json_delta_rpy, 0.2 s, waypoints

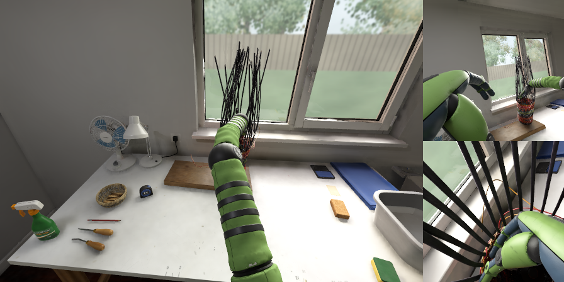R 750 -808 316, 80 -1 -60, -31 -86 -40, 16, tips 16 17 147, 15 63 144, 6 33 82. L 666 148 559, -15 -72 -68, -42 67 -61, 118, tips 15 27 141, 23 -110 144, 6 -110 144. Head -40 29. Camera 44 -60 840, 67 -56 -49, -64 -77 0

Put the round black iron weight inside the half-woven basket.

{"right": {"position": {"x": 12.6, "y": -5.9, "z": 46.2}, "rotation": {"roll": -2.5, "pitch": -8.2, "yaw": 1.2}, "grip": 0.22, "thumb": {"thumb_x": 0.1, "thumb_y": -11.0, "thumb_z": -2.0}, "index": {"index_x": 0.2, "index_y": 3.8, "index_z": 0.1}, "middle": {"middle_x": 0.4, "middle_y": 0.6, "middle_z": -1.3}}, "left": {"position": {"x": -0.1, "y": -0.1, "z": -0.1}}}
